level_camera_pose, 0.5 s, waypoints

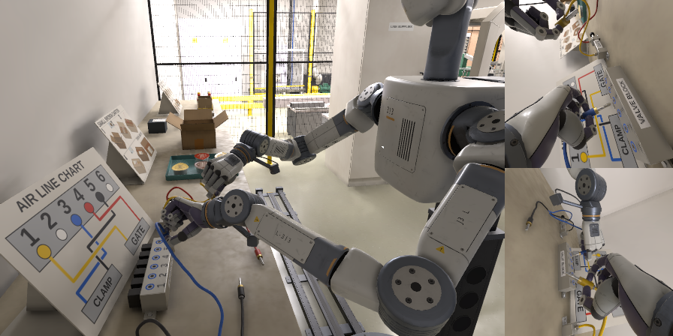R -124 385 788, -61 77 -20, -21 -40 -89, 2, tips 20 33 106, 21 57 109, 6 45 63, -10 43 56, -22 42 51. L -208 403 615, -82 52 -25, 34 10 -93, 0, tips 19 -38 105, 19 -62 107, 6 -45 63, -10 -43 56, -22 -42 51. Base. Camera 525, 0 35 94, 100 1 0
R469596447439577480479460411002t500500500i500500500m500500500r500500500l500500500 L448601404418552475534510407000t500500500i500500500m500500500r500500500l500500500 B500500500

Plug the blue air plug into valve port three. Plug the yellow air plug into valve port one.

R469596448437575480483462409000t502510495i500487492 L439604403412541477526500403000t502482488i503518489
